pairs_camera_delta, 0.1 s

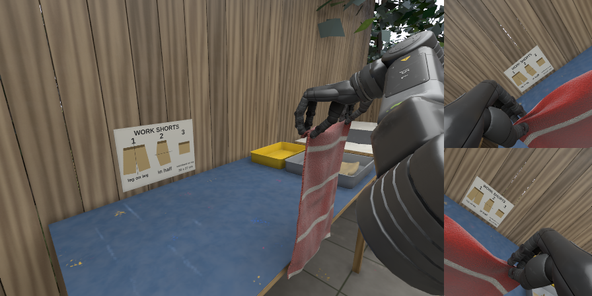R 379 -92 682, -27 80 53, -63 -57 53, 1, tips 15 35 125, 25 49 125, 3 52 126, -13 47 122, -27 49 109. L 205 -45 527, -27 80 54, 62 57 -54, 4, tips 15 -29 124, 22 -49 125, 3 -48 126, -13 -47 122, -28 -49 109. Base. Camera 491, -3 -97 -26

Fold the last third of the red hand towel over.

R: position x=-1 y=+27 z=+9 rotation rx=-0.8 ry=+0.2 rz=-0.7 grip=-1 thumb thumb_x=+3 thumb_y=+29 thumb_z=-12 index index_x=-6 index_y=-15 index_z=-7 middle middle_x=+1 middle_y=-10 middle_z=-5 ring ring_x=+0 ring_y=+0 ring_z=+0 little little_x=+0 little_y=+0 little_z=+0 | L: position x=-1 y=+26 z=+9 rotation rx=-0.8 ry=+0.2 rz=-0.7 grip=-4 thumb thumb_x=+2 thumb_y=-24 thumb_z=-8 index index_x=-2 index_y=+15 index_z=-7 middle middle_x=+2 middle_y=+8 middle_z=-5 ring ring_x=+0 ring_y=+0 ring_z=+0 little little_x=+0 little_y=+0 little_z=+0 | base forward=+0 left=+0 turn_left=+0.0
